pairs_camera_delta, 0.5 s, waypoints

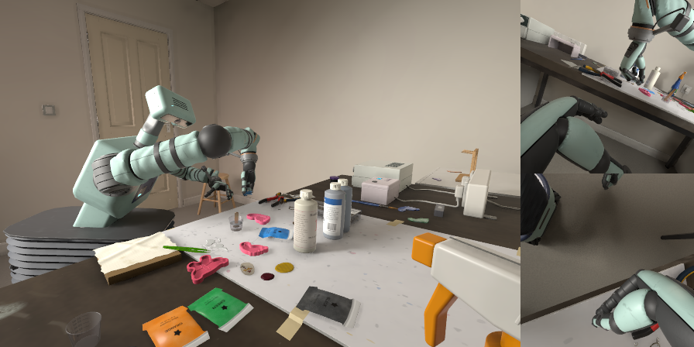R -54 67 930, -15 71 -69, 31 70 65, 0, tips 12 32 105, 14 42 105, 5 36 57. L -182 95 1117, -19 51 -84, -98 0 22, 81, tips 13 10 103, 18 -89 104, 3 -89 105. Camera 292, 0 -98 -19

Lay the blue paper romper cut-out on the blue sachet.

R: position x=+28 y=+5 z=-71 rotation rx=+9.8 ry=+11.4 rz=+0.6 thumb thumb_x=+1 thumb_y=+9 thumb_z=-2 index index_x=+1 index_y=-5 index_z=-2 middle middle_x=+0 middle_y=+0 middle_z=+0 | L: position x=+0 y=+0 z=+0 rotation rx=+0.1 ry=+0.0 rz=+0.0
